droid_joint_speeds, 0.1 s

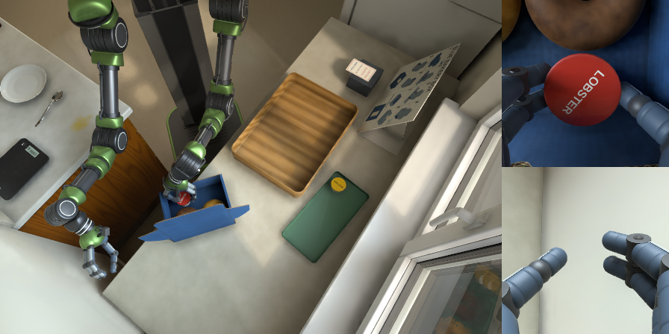R joints 25 43 75 39 -93 -4, 824 -413 1011, 96 14 -24, 28 -50 82, 30, tips 0 -24 146, 12 22 147, -12 22 146. L joints -32 33 84 31 -88 115, 600 -149 848, 23 -3 -97, -15 -99 0, 49, tips 0 32 145, 12 -35 146, -12 -33 146. Torso joints 498. Base. Camera 1046 45 2120, -36 8 -93, 28 96 -3

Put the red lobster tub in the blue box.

[0.00, 0.00, 0.00, 0.00, 0.00, 0.00, 0.77, 0.000, 0.000, 0.000, 0.000, 0.000, 0.000, 0.000, 0.000, 0.000, 0.03, 0.02, -0.10, 0.02, 0.06, -0.07, 0.73, 0.000, 0.000, 0.000, 0.000, 0.000, 0.000, 0.000, 0.000, 0.000, 0.000, 0.000, 0.000, 0.00]
